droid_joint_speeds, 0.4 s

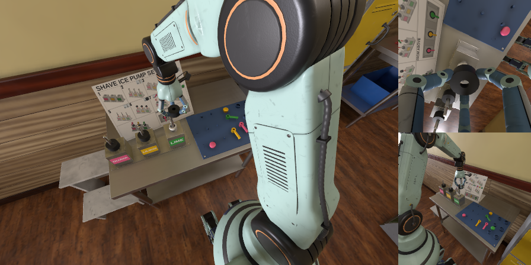R joints -16 19 96 -3 58 -156, 472 128 228, 0 -1 -100, -99 11 -1, 43, tips 0 -30 146, 26 15 146, -25 14 146. Torso joints 274. Base. Head -21 57. Camera 38 185 703, 51 -20 -84, -36 -93 0

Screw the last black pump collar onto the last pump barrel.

[-0.08, 0.11, 0.06, -0.01, -0.16, -0.27, 0.80, 0.000, 0.000, 0.000, 0.000, 0.000, 0.000, 0.000, 0.000, 0.000, 0.000, 0.000, 0.000, 0.000, 0.00, 0.00]
